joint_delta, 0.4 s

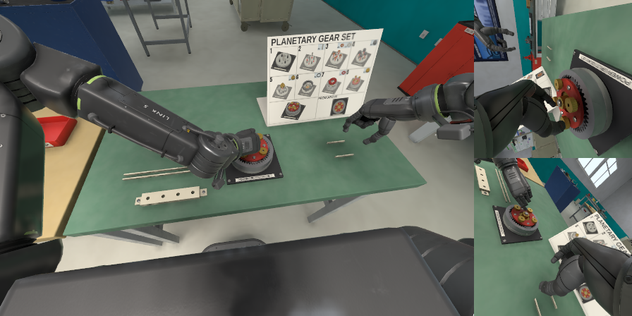R joints 124 106 -102 133 101 -74 -6, 352 -341 182, 1 0 -100, 82 58 1, 25, tips 12 13 105, 12 66 106, 5 36 62, -9 33 55, -18 33 50. L joints 112 16 -119 133 25 -56 47, 414 -66 103, 70 4 -71, -5 100 0, 18, tips 12 -18 104, 13 -61 106, 5 -36 62, -9 -34 55, -18 -32 50. Torso joints 647. Base. Head -7 57. Camera 122 -10 484, 54 -6 -84, -12 -99 0

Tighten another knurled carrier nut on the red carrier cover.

R501500501500501500501501t500500500i500500500m500501500r500500500l500500500 L490417529438594339588499t501500500i500500500m500500500r500500500l501500500 B500500500
